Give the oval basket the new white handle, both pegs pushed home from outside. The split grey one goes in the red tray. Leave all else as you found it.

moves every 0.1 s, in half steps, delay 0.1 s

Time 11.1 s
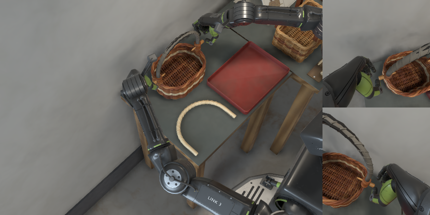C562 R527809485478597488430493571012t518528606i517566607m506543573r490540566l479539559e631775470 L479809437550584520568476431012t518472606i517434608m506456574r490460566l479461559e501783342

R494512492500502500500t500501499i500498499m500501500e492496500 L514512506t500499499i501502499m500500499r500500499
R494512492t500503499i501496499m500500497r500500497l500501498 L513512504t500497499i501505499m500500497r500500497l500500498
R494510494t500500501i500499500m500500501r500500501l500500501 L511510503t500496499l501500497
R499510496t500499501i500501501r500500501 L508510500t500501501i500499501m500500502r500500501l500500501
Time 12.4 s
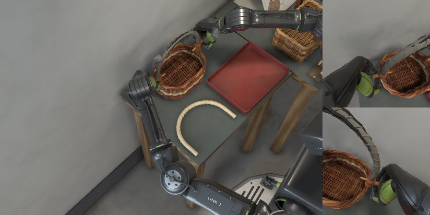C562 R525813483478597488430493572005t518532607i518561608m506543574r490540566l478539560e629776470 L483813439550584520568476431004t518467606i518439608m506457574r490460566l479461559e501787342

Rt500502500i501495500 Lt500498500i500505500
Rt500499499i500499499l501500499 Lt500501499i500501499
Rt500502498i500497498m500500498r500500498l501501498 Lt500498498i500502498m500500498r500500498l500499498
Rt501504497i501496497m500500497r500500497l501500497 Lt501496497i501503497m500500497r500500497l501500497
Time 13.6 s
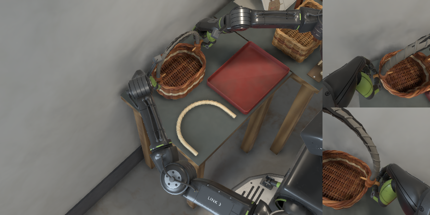C562 R525813483478597488430493571002t518534606i519557608m506544567r490540559l479539554e629776470 L483813439550584520568476431001t518466606i519443608m506457567r491460559l479460554e501787342

R514496511m500500497l500501498 L487498484m500500497l500499498
R518496516 L484498479t501495498m500499498r499499499
R523496520m500501498r500501499l500501499 L480498475
R524496521 L476496473
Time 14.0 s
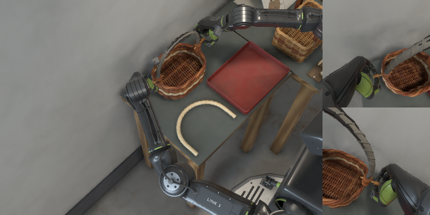C562 R527813486478597488430493572002t518534606i519557608m506544564r490541557l478541552e632776470 L481814437550584520568476431001t518466606i518443608m506456564r490459557l479459552e500787340

R527496521 L475496472m500499499r500499499l500499499
R525498520r499501499 L476498473
R523498520 L479498476
R518496516 L482498479e493494490
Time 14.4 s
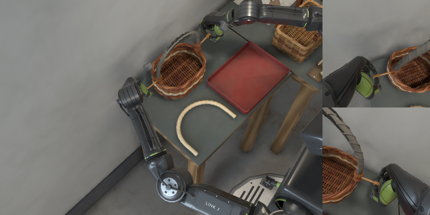C562 R533813491478597488430493572002t518534606i519557608m506545563r490542556l478541551e637776470 L475813431550584520568476431002t518466606i519443608m506455563r490458556l478458551e499787337

R513496510 L489498483e493494493
R508496506 L494498489e497498497
Le500500503
L500498497
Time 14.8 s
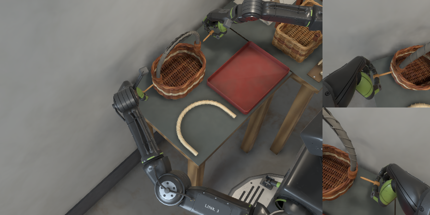C562 R536813494478597488430493571002t518534606i519557608m506545563r490542556l478541551e639777469 L472813428550584520568476431002t518466606i519443608m506455562r490458556l478458551e497787335

hold
hold
hold
R500506497
R500516497500500497500
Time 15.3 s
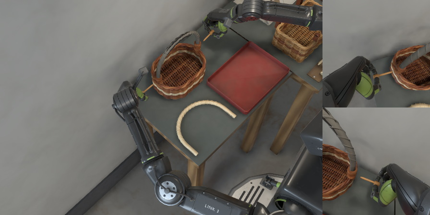C562 R536813494478597488430493572002t518534606i519557608m506545563r490542556l478541551e639777469 L472813428550584520568476431002t518466606i519443608m506455562r490458556l478458551e497787335

R500532497500500494500
R500546497500500494500
R501560496500500494500e493510501
R503564497499500496500
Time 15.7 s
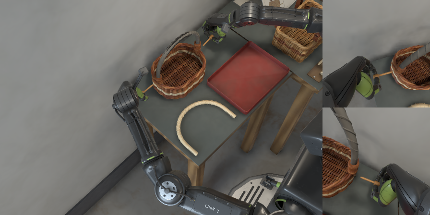C562 R536822494482598488430496571002t518534606i519557608m506545563r490542556l478541551e638779470 L472814428550584520568476431002t518466606i519443608m506455562r490458556l478458551e497787335

R501558499500500497500
R501550499500500497500
R500536497
R500524497
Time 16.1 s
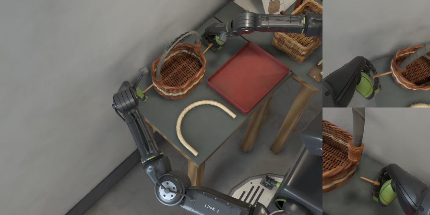C562 R536835494485598487430499571002t518534606i519557608m506545563r490542556l478541551e637782470 L472813428550584520568476431002t518466606i519443608m506455562r490458556l478458551e497787335

R500512497
R500504497t500503498i500496498r500501500
Rt500501500i500499500
Rt500499500i500501500r500499500
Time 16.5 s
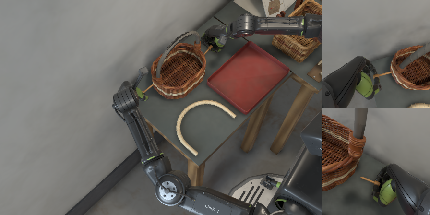C562 R536837494484598487430498571002t518534606i518557608m506545563r490543556l478541551e637783470 L472813428550584520568476431002t518466606i519443608m506455562r490458556l478458551e497787335

Rt500496502i500503500r500499500
Rt500494502i500505500
hold
Rt500495501
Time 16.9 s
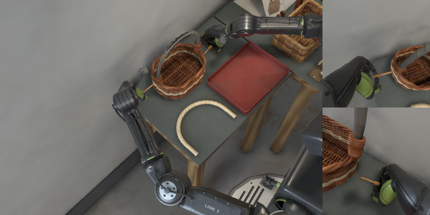C562 R536837494484598487430498571006t518532606i518561608m506545563r490542556l478541551e637783470 L472813428550584520568476431002t518466606i519443608m506455562r490458556l478458551e497787335

Rt500495500
hold
Rt500496501
hold
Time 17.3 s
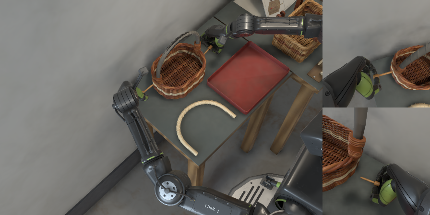C562 R536837494484598487430498571011t518528606i519562608m506545563r490542556l478541551e636783470 L472813428550584520568476431002t518466606i519443608m506455562r490458556l478458551e497787335

Rt499498501
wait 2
R503496497
R503486497t499501501i499502500m500499511r500498509l501498508
R501468493503500503500t500501500i500499499
R500448489507502504500t500503499i500498498m500500506r500499504l500499503
R501428482511502506500t500501499i500499499m500500502r500501502l500500501
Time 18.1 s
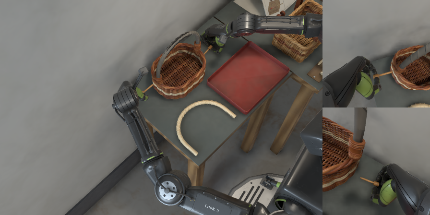C562 R536835493484598487430498571011t517528606i518563608m506543571r490540563l479539557e637782470 L472814429550584520568476431002t518466606i519443608m506455562r490458556l478458551e497787335

R503414472517502508500t500498500i499503500m500500501l500500501
R501402465523502511500t500497501i499506501m500500502r500500502e518472499 Le501500504
R503398460524502513500t500497501r500500502l500500502
R503396458525502514500
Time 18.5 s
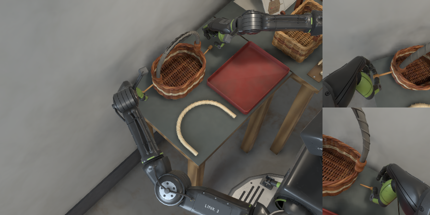C562 R536817489477597500432484571012t517527606i518565607m506543573r490540565l479539559e641778469 L472813428550584520568476431002t518466606i519443608m506455562r490458556l478458551e497787335

R500396458525502514500m500500501
R492402455525504514500
R479412451525502514500
R460426446524502513500e446476503
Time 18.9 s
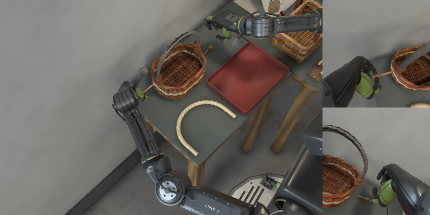C562 R535795481467592519437463568015t517526607i517568607m506544574r490540566l478539560e642774469 L472813428550584520568476431002t518466606i519443608m506455562r490458556l478458551e497787335

R445438442523502511500e424470500
R432448438521502510500e408472496
R425454436521502510500e400476490
R425462439520502511500e401480483
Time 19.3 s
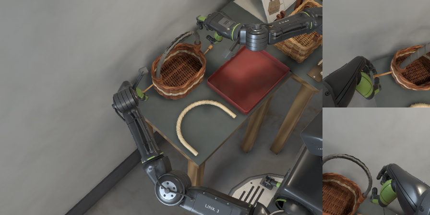C562 R524780469459584535442446561015t517526607i517568607m506544574r490540566l478539560e627768469 L472813428550584520568476431002t518466606i519443608m506455562r490458556l478458551e497787335

R431468448518502510500e411482479
R445482465513502507500
R459492479508502506500
R477500492506500503500
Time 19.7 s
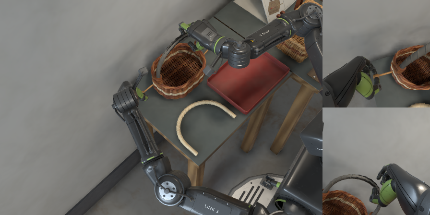C562 R508774459454576546447435554015t517526607i517568607m506544574r490540566l478539560e608764465 L472814428550584520568476431002t518466606i519443608m506455562r490458556l478458551e497787335

R490504499
hold
R500500500
hold
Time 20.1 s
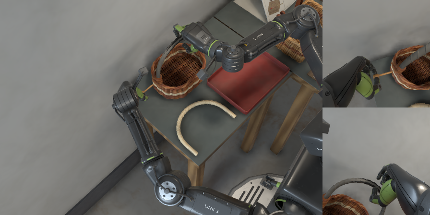C562 R505774458454575548447433553015t517526607i517568607m506544574r490540566l478539560e605765464 L472813428550584520568476431002t518466606i519443608m506455562r490458556l478458551e497787335

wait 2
R501498501t500502500i500499500
R499500504t500504499i500496499m500500498r500500498l501500498
R497504508t500501500i500499500m500500499r500500499l501500500
R494506511t500503499i500497499m500500498r500500498l500500499
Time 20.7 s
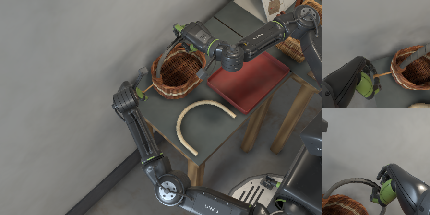C562 R504775459453575548447433553012t517528606i517566607m506544573r490540565l479539559e605765464 L472813428550584520568476431002t518466606i519443608m506455562r490458556l478458551e497787335

R493508513t500499500i500501500m500500501r500500501l500500501
R493508513
R494508508i500501501
R496506504
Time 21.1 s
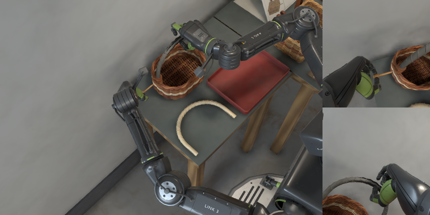C562 R503777463454575548447434553012t517528606i518566607m507543574r490540566l479539560e605767465 L472813428550584520568476431002t518466606i519443608m506455562r490458556l478458551e497787335

R496504501
hold
R500498497501502501500
R501498499t500505500i500495500
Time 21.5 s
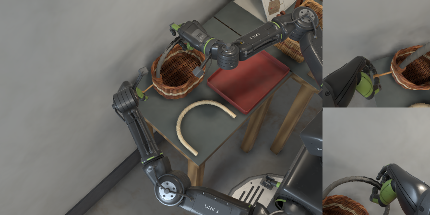C562 R502778463454575548447433553012t517528606i518566608m507543574r490540566l479539560e605768465 L472813428550584520568476431002t518466606i519443608m506455562r490458556l478458551e497787335

R501498499500500500500
Ri500495500
Ri501495500
Rt500501500i501495500
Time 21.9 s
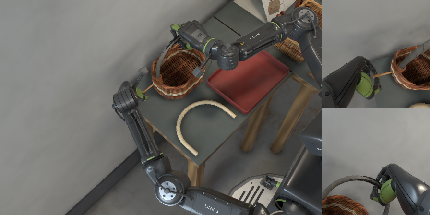C562 R502778463454574548448433553005t517532606i518561608m507543574r490540566l479539560e605768465 L472813428550584520568476431002t518466606i519443608m506455562r490458556l478458551e497787335

Rt500502500i501495500
Rt500499500i500499499
Rt500502499i500497498m500500498r500500498l500500498
Rt501504497i501495496m500500497r500500497
Rm500500497l501500497
Rt501505498i501494498m500500497r500500497
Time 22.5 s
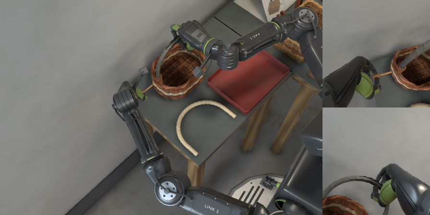C562 R502778463454574548448433553003t518533606i518558608m507544572r490540564l479539558e605768465 L472813428550584520568476431002t518466606i519443608m506455562r490458556l478458551e497787335

Rt500505498m500500497r500500497l501501497
Rm500500497
Ri501494497m500500497r500500497l500500498
Rm500500497l500500498
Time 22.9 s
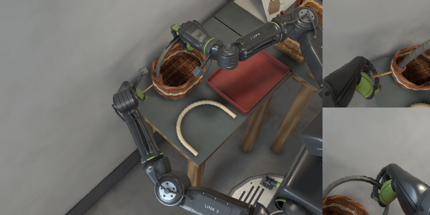C562 R502778463454574548448433553002t518533606i518558608m507544569r490540561l479540555e605768465 L472813428550584520568476431002t518466606i519443608m506455562r490458556l478458551e497787335

Rm500500497r500501497l500500498
R500494497
R500486497m500501497r500501498l500501498
R501474499
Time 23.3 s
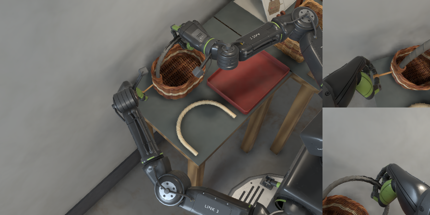C562 R502778463454575548448433553002t518534606i518558608m507544565r490541558l479540553e604767465 L472813428550584520568476431002t518466606i519443608m506455562r490458556l478458551e497787335

R501464499e500482497
R503458497r499501499l500501499e497476494
R506456494e501476496
R518462493497500497500
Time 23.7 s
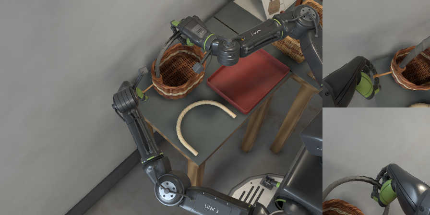C562 R502772463454574548448433553003t518534606i518558608m507545563r490541557l478541551e604764464 L472813428550584520568476431002t518466606i519443608m506455562r490458556l478458551e497787335

R535470490493500493500
R558486484489500489500
R576500480484500484500
R591508477482500482500
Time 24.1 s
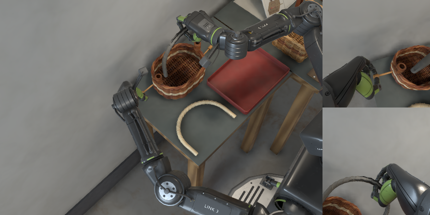C562 R509766461457579544445439556003t518534606i518558608m507545563r490542556l478542551e609760465 L472814428550584520568476431002t518466606i519443608m506455562r490458556l478458551e497787335

R595514476480500480500e559494511
R596520480482500479500e564496510
R595528487482500479500e562506508
R589538496480500480500e568516508
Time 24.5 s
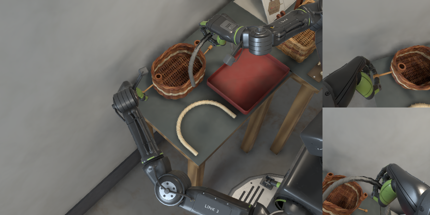C562 R530770457469589533437455563003t518534606i518558608m507545563r490542556l478542551e622760467 L472813428550584520568476431002t518466606i519443608m506455562r490458556l478458551e497787335

R586546504482500482500
R585552511482500482500
R583554513482500482500
R581554513483500483500
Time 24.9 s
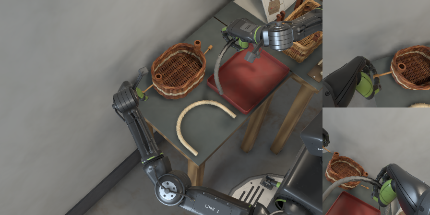C562 R549780457481596520432472568003t518533606i518558608m507545563r490542556l478542551e638765468 L472814428550584520568476431002t518466606i519443608m506455562r490458556l478458551e497787335

R574552511484500484500
R557546508487500487500
R538536504493500490500
R521524501496500493500
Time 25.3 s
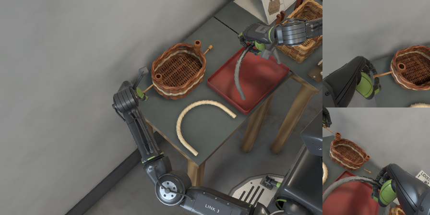C562 R565792460491599509430488571003t518533606i518558608m507545563r490542556l478542551e654771466 L472813428550584520568476431002t518466606i519443608m506455562r490458556l478458551e497787335

R508514500
hold
hold
hold
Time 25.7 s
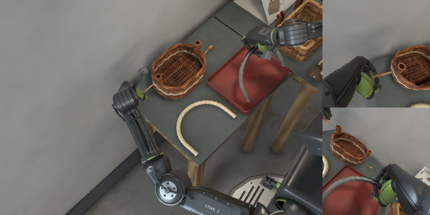C562 R568796460495600507430491571003t518533606i518558608m507545563r490542556l478542551e657773465 L472813428550584520568476431002t518466606i519443608m506455562r490458556l478458551e497787335

hold
hold
R501502496499500501500
R501508493497502500500
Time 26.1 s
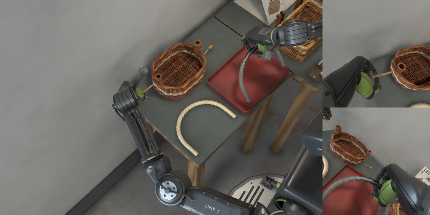C562 R568796460494600507430491571003t518533606i518558608m507545563r490542556l478542551e657773465 L472813428550584520568476431002t518466606i519443608m506455562r490458556l478458551e497787335

R501518493494502500500
R501528493496502501500
R500538497
R494544503501502501500
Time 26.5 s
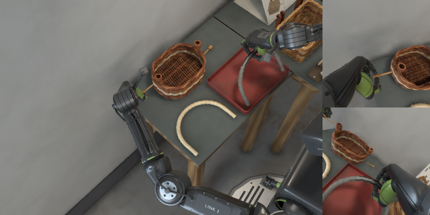C562 R568802459494600504431493572003t518533606i518558608m507545563r490542556l478542551e658774465 L472813428550584520568476431002t518466606i519443608m506455562r490458556l478458551e497787335

R487546510504500504500
R482548518506500506500
R479550521508500506500
R477552523510500507500
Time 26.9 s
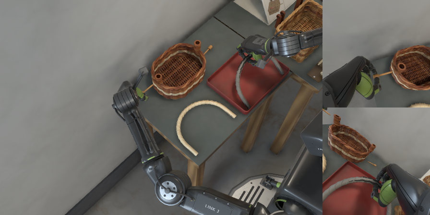C562 R565813463491599507431489572003t518534606i518558608m507545563r490542556l478542551e659777465 L472813428550584520568476431002t518466606i519443608m506455562r490458556l478458551e497787335

R480554517510500507500
R484554513508500506500
R490550510507500507500e496506501
R493546507507500507500
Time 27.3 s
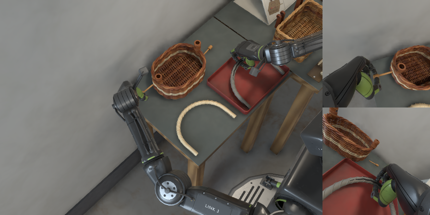C562 R561825467487598513432482571003t518534606i518558608m507545563r490542556l478542551e658780465 L472813428550584520568476431002t518466606i519443608m506455562r490458556l478458551e497787335

R496536504507500504500
R497528500506500503500
R499516499
R501510499t500504498i501495497r500501500
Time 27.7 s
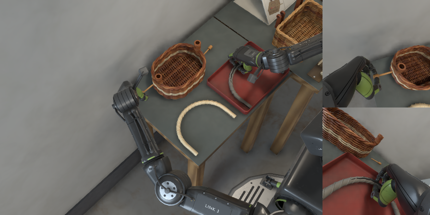C562 R559833468484597517432477570003t518534606i518558609m507545563r490542556l478542551e657781465 L472813428550584520568476431002t518466606i519443608m506455562r490458556l478458551e497787335

R501502499501500501500t500501499i500498499
Rt500499500i500501500r500499500
Rt500496501i500503500r500499500
Rt500495500i500504500
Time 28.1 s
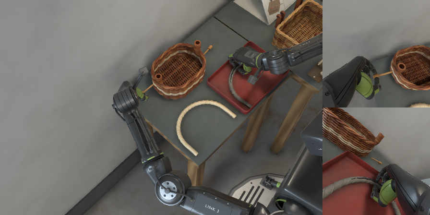C562 R560834468484597518432476570004t518533606i518559609m507545563r490542556l478542551e657782465 L472813428550584520568476431002t518466606i519443608m506455562r490458556l478458551e497787335

Rt500497500i499505500m500499502r500500502l500499501
Rt500500499m500499506r500500504l500498504
Rt500501500i500501499m500498507r500499503l500499503
Rm500500506
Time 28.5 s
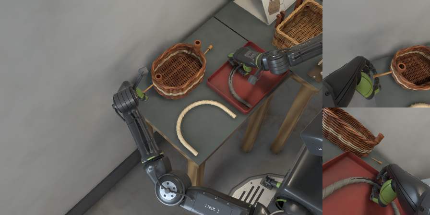C562 R560834468484597518432476570009t518530606i518564608m507543567r490541559l478540553e657782465 L472813428550584520568476431002t518466606i519443608m506455562r490458556l478458551e497787335

Rr500500502l501500502
Rr500500502
hold
Rr500500502l500500502
Ri500501500
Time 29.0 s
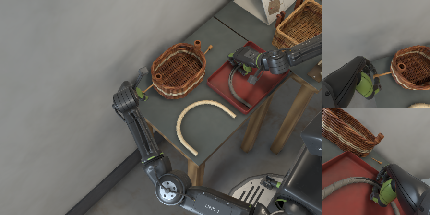C562 R560834468484597518433476570008t518530606i518563608m507544571r490541562l478540556e658782465 L472813428550584520568476431002t518466606i519443608m506455562r490458556l478458551e497787335

R501492496
R503484494i499501500l501499500
R506472492m500500501r500499501l501499501
R506462489m500500502r500500502
R499460479499500499500i500499500m500500502r500500502l500500502
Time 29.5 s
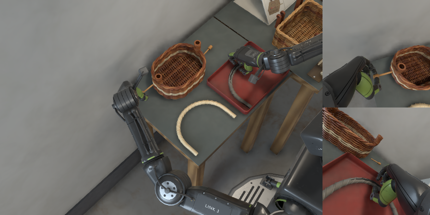C562 R560831468484597518433476570009t518530606i518564608m507544571r490541563l479539557e658781465 L472814428550584520568476431002t518466606i519443608m506455562r490458556l478458551e497787335

R489462466497500497500t499495500i499504500m499500502r500500502
R469470449496500496500
R453478436494500492500i500503500m500500501
R439488425493500490500t500499500i500501500e383490521 Le501502501
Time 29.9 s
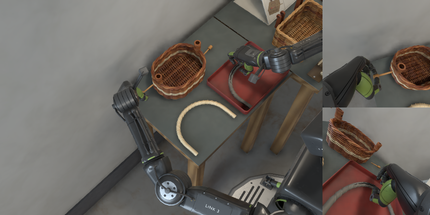C562 R557823461485598516432478570014t517527606i517567608m506543574r490540566l478539559e652780467 L472813428550584520568476431002t518466606i519443608m506455562r490458556l478458551e497787335

R432492421492500492500
R431494419490500490500
R432494418490500490500
R431496419492500492500 Lt499495498r500499500
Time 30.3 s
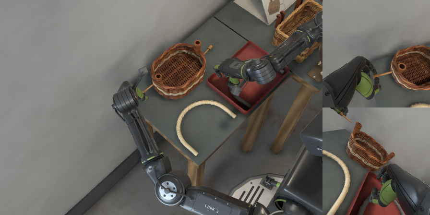C562 R543822444492599509431488572016t517526606i517568608m506543574r490540566l478539559e625778470 L472814428550584520568476431002t518466606i519443608m506455562r490458556l478458551e497787335

R431498425493500493500e388494470
R432506438493500493500e404496469
R434512456e421504469
R435524475497500497500e439510473
